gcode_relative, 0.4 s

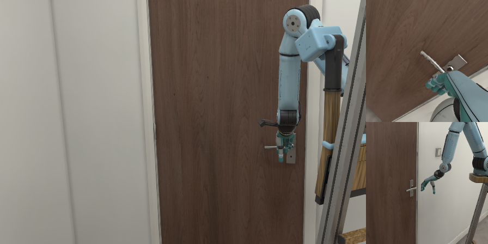R 632 -9 1029, 7 -2 -100, 84 -54 7, 89, tips 15 -6 124, 21 99 126, 4 99 125, -12 99 122, -28 100 105. Camera -830 1044 1576, 90 -37 -21, -39 -92 -4

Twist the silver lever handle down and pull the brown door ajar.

G91 G1 X30.4 Y3.4 Z29.5 A-4.5 B-6.3 C-3.3 S57.3
M100 (thumb) 0.2 14.3 0.1
M100 (index) -0.1 -13.4 0.0
M100 (middle) 0.1 -14.1 0.0
M100 (ring) 0.1 -13.8 0.0
M100 (little) 0.5 -7.9 2.3
